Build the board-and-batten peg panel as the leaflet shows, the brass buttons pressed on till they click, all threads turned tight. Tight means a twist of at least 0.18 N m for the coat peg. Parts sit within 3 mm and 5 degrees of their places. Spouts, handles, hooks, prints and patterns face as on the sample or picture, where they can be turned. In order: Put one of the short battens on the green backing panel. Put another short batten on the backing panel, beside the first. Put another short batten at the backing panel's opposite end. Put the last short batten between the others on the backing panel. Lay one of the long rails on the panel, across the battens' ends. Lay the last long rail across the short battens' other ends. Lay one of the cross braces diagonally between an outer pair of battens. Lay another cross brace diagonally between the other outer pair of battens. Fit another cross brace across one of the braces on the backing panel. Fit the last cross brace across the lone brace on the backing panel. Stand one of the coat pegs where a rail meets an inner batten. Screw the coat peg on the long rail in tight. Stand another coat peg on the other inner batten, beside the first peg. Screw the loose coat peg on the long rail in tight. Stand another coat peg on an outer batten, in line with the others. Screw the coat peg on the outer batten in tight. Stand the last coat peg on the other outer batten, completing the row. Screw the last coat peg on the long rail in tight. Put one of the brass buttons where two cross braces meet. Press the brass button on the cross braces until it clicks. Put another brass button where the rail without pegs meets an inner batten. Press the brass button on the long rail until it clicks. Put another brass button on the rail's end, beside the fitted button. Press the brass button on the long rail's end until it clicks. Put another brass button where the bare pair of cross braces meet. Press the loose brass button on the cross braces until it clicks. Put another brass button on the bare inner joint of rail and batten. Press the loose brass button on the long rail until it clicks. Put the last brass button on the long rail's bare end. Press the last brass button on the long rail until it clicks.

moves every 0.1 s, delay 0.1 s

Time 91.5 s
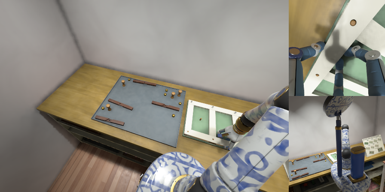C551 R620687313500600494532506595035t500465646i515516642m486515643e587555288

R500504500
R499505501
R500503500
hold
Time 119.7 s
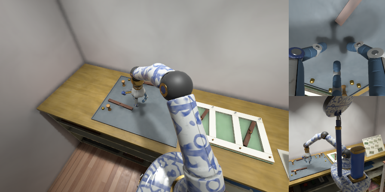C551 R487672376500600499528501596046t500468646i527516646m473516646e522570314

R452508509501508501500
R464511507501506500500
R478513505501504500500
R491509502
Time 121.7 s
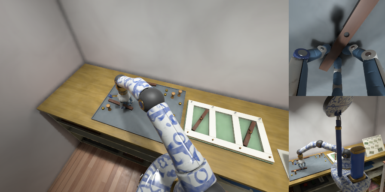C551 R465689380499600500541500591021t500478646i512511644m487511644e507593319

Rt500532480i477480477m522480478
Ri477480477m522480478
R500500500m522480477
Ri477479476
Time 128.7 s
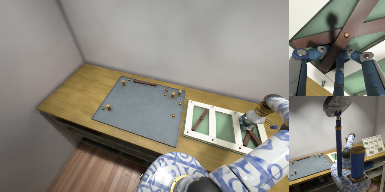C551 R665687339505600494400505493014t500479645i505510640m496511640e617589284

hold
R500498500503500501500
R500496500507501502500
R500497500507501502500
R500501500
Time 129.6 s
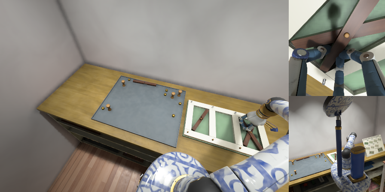C551 R665688339503600502400503494014t500479645i505510640m496511640e619588280

hold
R500500500
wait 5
R500499500t500523488i482485485m517486486
Rt500507497i494495496m505495496
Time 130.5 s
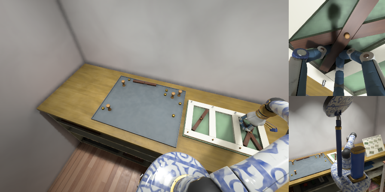C551 R665688339503600502400503494014t500479645i505510640m496511640e619589280

Rt500499500i501500500m499500500
R500499500t500499500i501500500m499500500
Rt500499500i501501500m499501500
R500499500t500499500i501501500m499501500
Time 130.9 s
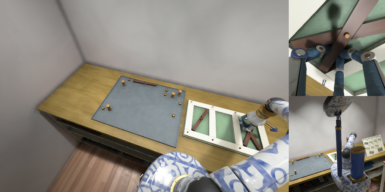C551 R665688339503600502400503494018t500476645i507512641m494512641e619589280

Rt500498500i502501500m498501500
R499497501
R498488502501502500500
R495478505500504500500t500498500i508502502m492501503
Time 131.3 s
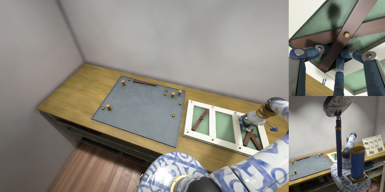C551 R664687339503600502400503495022t500474646i509513641m492513641e618588280

R489472511500508501500t500496501i513502504m487502505
R483471518500513501500t500497501i513502504m486502505
R478475522500516501500t500498501i510501503m489502503
R476479525500518502500t500499500
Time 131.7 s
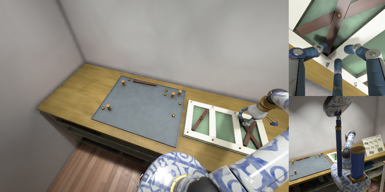C551 R659676344502600502400502509037t500471646i521514645m479514645e615582282

R475484527500519502500t500499500i504501501m496501501
R475488527500519502500
R475490526501519502500
R475491525501519502500m499500500
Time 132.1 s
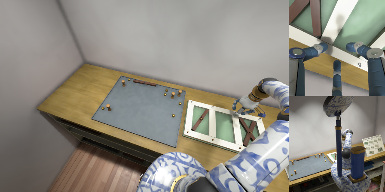C551 R650670354501600502406500533043t500470646i525515646m475515646e609578289

R475493525500518501500
R475494526500518501500
R475495526501519502500
R475496525501519502500
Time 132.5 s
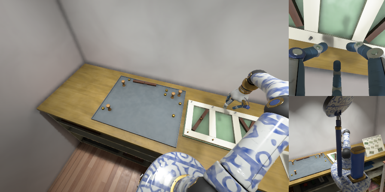C551 R638666366499600502421498561044t500470646i526515646m474515646e603577296

R475497526501519501500
R475498526502519501500
R475499526502519501500
R475499525501518501500
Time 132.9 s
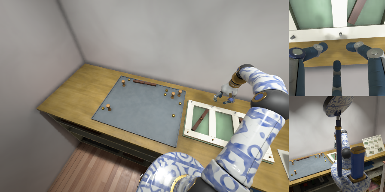C551 R628665376498600504438496579044t500470646i526515646m474515646e597578303

R475499525501518501500
R475500526502519501500
R475501526502519501500
R475501526502519500500
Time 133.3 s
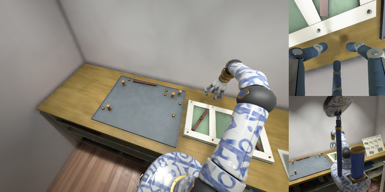C551 R617665387498600506462494592044t500470646i526515646m474515646e590581310

R475502526502519500500
R475503525502519500500
R475503525502518501500
R475504525502518501500
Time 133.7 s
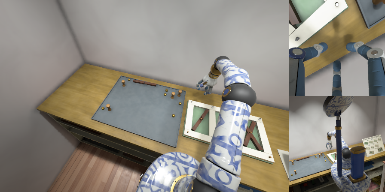C551 R606666399500600509493491599044t500470646i526515646m474515646e583586317

R476505525502518500500
R478507523502517500500
R481509519501514500500
R486509514501510500500
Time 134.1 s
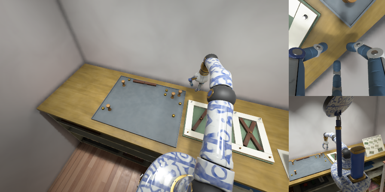C551 R596669409502599511519489598044t500470646i526515646m474515646e575595324

R493506508501505500500
hold
hold
R500499500
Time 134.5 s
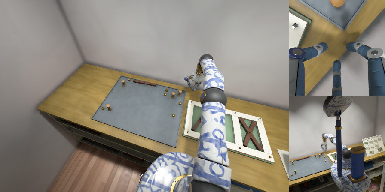C551 R593671412503599511526489596044t500470646i526515646m474515646e571602327

hold
hold
B500502500
B500507500
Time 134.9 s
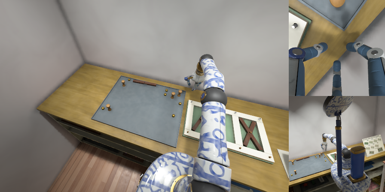C551 R593671412503599511525489596044t500470646i526515646m474515646e572602327

B500514500
B500521500
B500528500
B500535500
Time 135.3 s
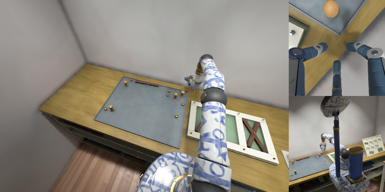C551 R593671412502599511525489596044t500470646i526515646m474515646e571602327

B500541500
B499546500
B499550500
B500552500
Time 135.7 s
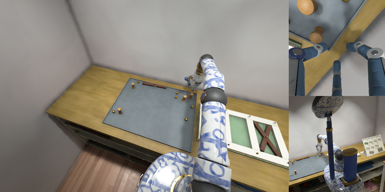C551 R593671412503599511525489596044t500470646i526515646m474515646e574602326

B500554500
B500555500
B499555501
B500555501
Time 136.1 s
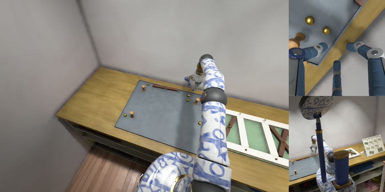C551 R593671412503599511525489596044t500470646i526515646m474515646e574602326

B500552500
B500549500
B499545500
B500540500
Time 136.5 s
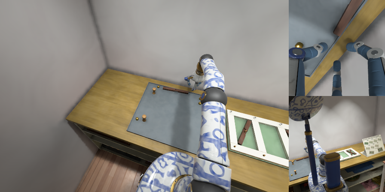C551 R593671412503599511525489596044t500470646i526515646m474515646e574602326

B500534500
B500527500
B500520500
B500513500
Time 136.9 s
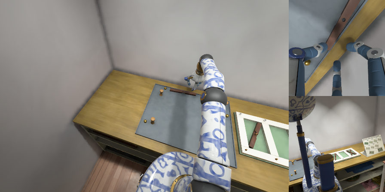C551 R593671412503599511525489596044t500470646i526515646m474515646e573602326

B500506500
hold
hold
hold
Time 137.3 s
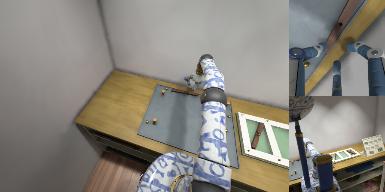C551 R593671412503599511525489596044t500470646i526515646m474515646e571602327

hold
R500510500
R500521501501500500500
R500528501
R500530500
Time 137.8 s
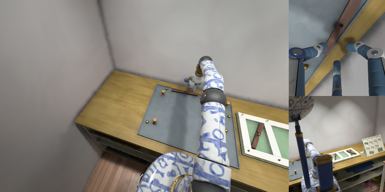C551 R593675413503599512525488596044t500470646i526515646m474515646e572603327

R500526500
R500519500
R500512500
R500508500t500502500i498498500m502498500
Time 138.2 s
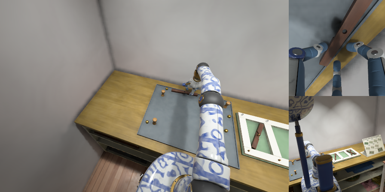C551 R593686412503599512525488596044t500470646i526515646m474515646e572608328

R500504500t500508500i493496500m507496500
R500502500t500512500i490494500m510494500
Rt500503499i496498499m504498499
Rt500512494i484490491m517490491
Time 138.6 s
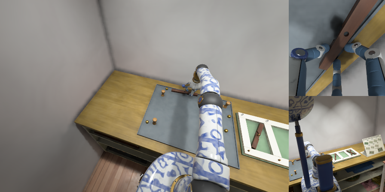C551 R593688413503599512525488596033t500476647i521512647m479512647e572610328

Rt500525485i470481478m530482478
Rt500533479i464478469m535478470
Rt500534478i475479478m524480479
Rt500536477i481478482m519479482
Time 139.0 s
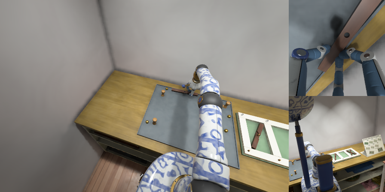C551 R593689413503599512525488596014t500477645i506510640m494510640e572610328

Ri481477481m519478481
Rm519477480
Rt500534478i482476479m518476480
hold
Ri483475480m517476481
hold
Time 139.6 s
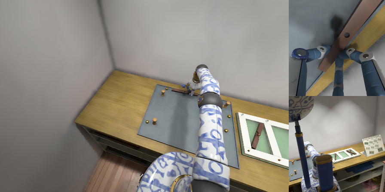C551 R593689413503599512525488596013t500478645i505510641m494509641e572610328

R501498500i484475481m516475482
R502491498500499500500
R505482495500496500500t500535477i485474482m515475482
R512476488500492500500
R519476482499488501500i486474482m513474483
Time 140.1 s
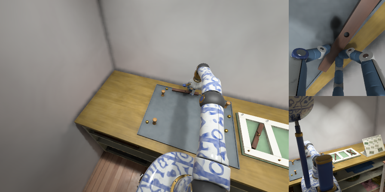C551 R594685412502599512523488597013t500478645i506509641m495509641e573606327

R525478477498484501500
R528481474498481501500t500536476i487473482m512474483
R529485473498481500500i488473483m511474484
R529488473498481500500
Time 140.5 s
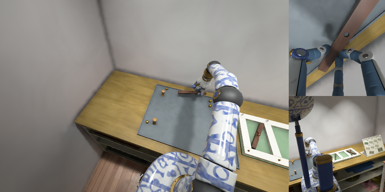C551 R604676403499599511501489599013t500478645i506509641m494509641e581593321

R529490472498480500500i489472483m510473484
R529491472498480501500
R530493472498481501500i490472484m509473485
R529494473498481500500
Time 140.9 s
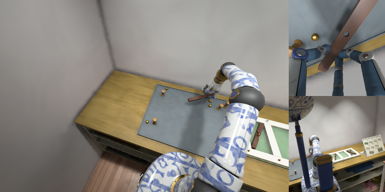C551 R614672392497600509476491597013t500477645i506509641m494509641e590586313

R529495473498480499500
R529496473498480499500
R529497472498480500500
R528498473498481500500
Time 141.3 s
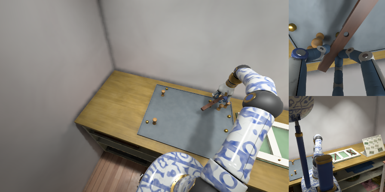C551 R629669379495600505446493584013t500477645i506509642m494508641e597584306

R528498473498481499500t500537475
R528499473498481499500
R529499472499480499500
R529500473499480499500
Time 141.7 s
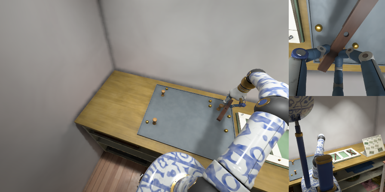C551 R641669368495600501424496565013t500477645i506509642m494508641e603584300

R529501473498480499500
R528502473498481499500
R528503473499481499500
R528503473499481499500
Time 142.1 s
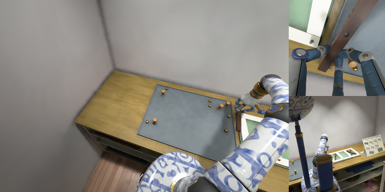C551 R653669356496600498408497540013t500477645i506509642m494508641e609585294

R529504473499480498500t500537474m508473486
R528506473499480498500
R527508474499481498500
R525511476499483499500
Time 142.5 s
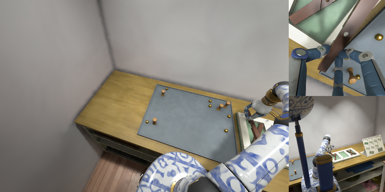C551 R666671344499600496401500512013t500477645i506508642m494508641e614587288

R520514481500487499500i491473485
R514516486500490499500
R507512492
R502506498
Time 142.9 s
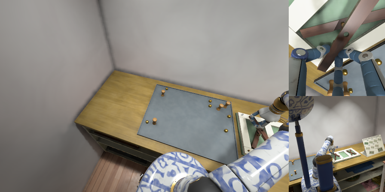C551 R674676337501600496400500493013t500477645i506508642m494508642e618591284

R500502500t500538473
hold
hold
hold
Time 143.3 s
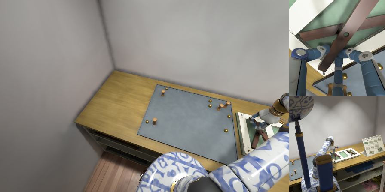C551 R675679335501600496400501490013t500477645i506509642m494508642e618592284

R500501500
R500503500
R500505499500500501500
R500505499
R500505499500500501500
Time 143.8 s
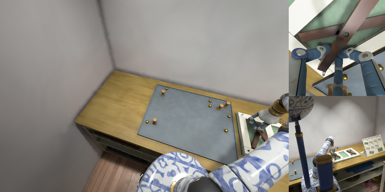C551 R675680335501600496400501490013t500477645i506509642m494508642e619593284

R500505499
R500506499500500501500
R500506499
R500505500
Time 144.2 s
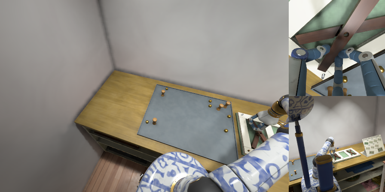C551 R675682335500600496400499490013t500477645i506509642m494508642e619595284

R500505500
R500505500
R500506500
R500506500
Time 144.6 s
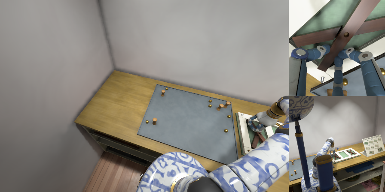C551 R675685335499600496400499490013t500477645i506509642m494508642e619597284

R500506500
R500506500
R500505500
hold
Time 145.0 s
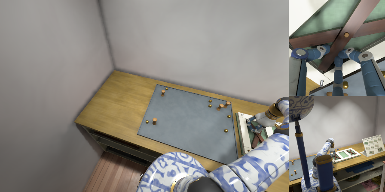C551 R675688335499600496400499490013t500477645i506508642m494508642e620599285

hold
Rt500527484i490484490m510485490
R500499500t500507497i499495498m502495498
Rt500499500i501500500m499500500
Rt500499500i501501500m498501500
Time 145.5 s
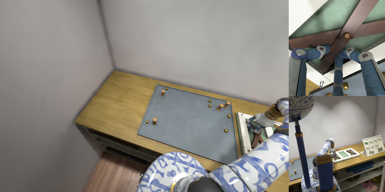C551 R675688335499600496400499490014t500477645i506509642m494509642e620599285

Rt500499500i502501500m498501500
Rt500499500i502501500m498501500
R500499500t500497499i504501500m497501500
R500497500m497501500
R499487501t500498500m497501501e501495495
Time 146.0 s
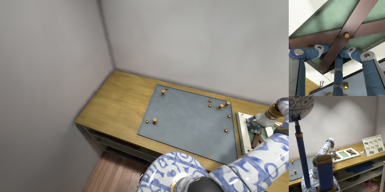C551 R675688335499600496400499490021t500473646i509511642m491510642e620599285

R496477502t500498501i510503503m490503503e499486494
R486472507501499500500i511503503m489503503e494475497
R473470514t500500501i511503503m489503503e489467500
R462474520500498500500t500501501i507502502m493502502e486467502
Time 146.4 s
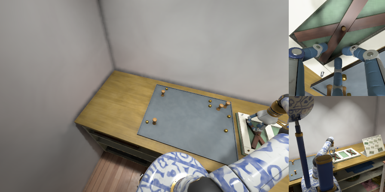C551 R673680337500600497401499490032t500470646i517513644m483513644e619592283

R455479524500497500500i505501501
R452485526500497501500i503500501m498500501
R451488526500497501500
R450490526
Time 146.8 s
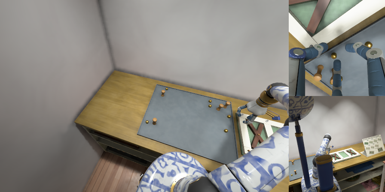C551 R657671345500600497401500487040t500471647i524514646m476514646e612579285

R449491526500497500500m499500500
R449492527500497500500
R450494527501497501500
R450495527501497501500
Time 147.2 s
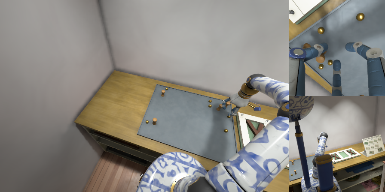C551 R633667357501600497402500482042t500471647i525514646m475514647e603572290

R450496527
R449497527500498500500
R449497527500497500500
R450497526500497500500
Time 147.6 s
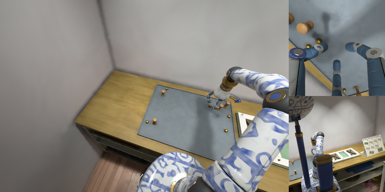C551 R611665368501600498402500479042t500471647i525514646m475514647e595569297

R449498527501497501500
R449499527501497501500
R449499527501497500500
R449500526500497500500
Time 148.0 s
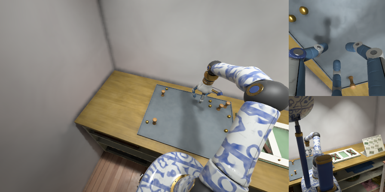C551 R590664380500600498403500474042t500471647i525514646m475514647e586570306

R450500527500497500500
R450501527501497500500
R450502527501497500500
R450503526501497500500
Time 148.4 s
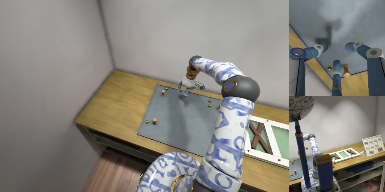C551 R571664390501600498404500470042t500471647i525514646m475514647e574575316

R450503526501497500500
R452503525
R455505523501498500500
R466510518501498500500
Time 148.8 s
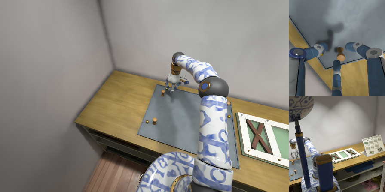C551 R547666402501600498406501466042t500471647i525514646m475514647e560586325

R479512511
R491508505
R497502502
hold
